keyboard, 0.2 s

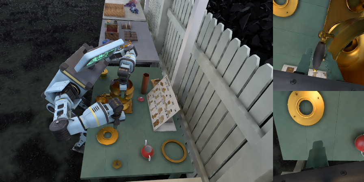R -51 936 674, 0 100 0, 95 0 32, 0. L -23 903 954, 0 100 0, -9 0 100, 29. Base. Camera 1155, 6 67 74, 100 -9 0

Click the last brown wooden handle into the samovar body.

L> d2 r30 w4 k1
